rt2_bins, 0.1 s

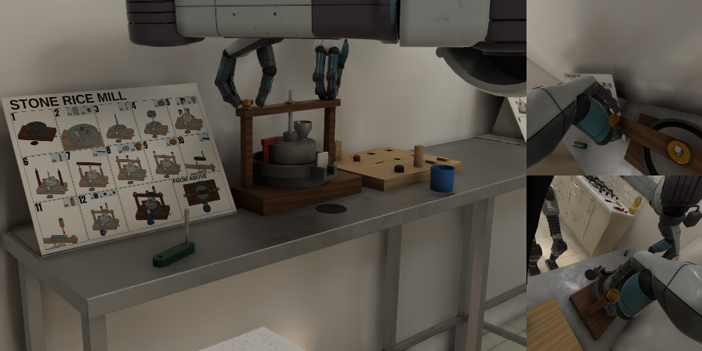R 741 -131 236, 0 2 -100, -46 89 2, 29, tips 21 33 153, 34 83 155, 9 83 155. L 737 119 239, 0 0 -100, -66 -75 0, 30, tips 21 -33 153, 34 -83 154, 9 -83 155. Base. Camera -373 957 419, 76 -60 -25, -62 -78 0

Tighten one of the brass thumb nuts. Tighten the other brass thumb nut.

0 128 128 128 128 128 128 192 128 128 128 128 128 128 128 128 128 128 128 128 128 128 128 190 128 128 128 128 128 128 128 128 128 128 128 128
